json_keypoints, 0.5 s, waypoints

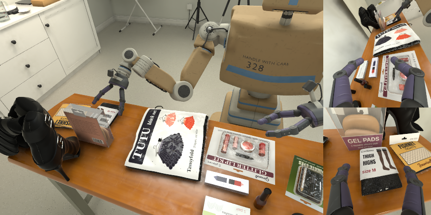R 486 -612 43, 82 -15 -54, -19 -98 0, 126, tips 0 -75 146, 0 74 147. L 530 -29 162, 35 -86 -38, -89 -17 -43, 65, tips 0 41 146, 0 -40 146. Camera 969 -143 595, -67 -30 -68, -36 93 -7
{"right": {"points": [386.6, -593.8, 108.1, 499.2, -540.5, 43.0, 472.1, -684.1, 42.6], "thumb": [0.0, -74.5, 146.3], "index": [0.0, 73.9, 146.8]}, "left": {"points": [488.0, 73.6, 207.5, 492.1, -36.6, 144.1, 567.2, -22.3, 180.6], "thumb": [0.0, 40.8, 145.8], "index": [0.0, -40.5, 146.4]}}

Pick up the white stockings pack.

{"right": {"points": [392.1, -596.5, 82.2, 504.7, -543.5, 17.0, 477.4, -687.0, 16.8], "thumb": [0.0, -74.4, 146.0], "index": [0.0, 73.7, 146.9]}, "left": {"points": [488.1, 73.5, 207.5, 492.2, -36.7, 144.1, 567.3, -22.3, 180.5], "thumb": [0.0, 40.4, 145.8], "index": [0.0, -41.0, 146.5]}}
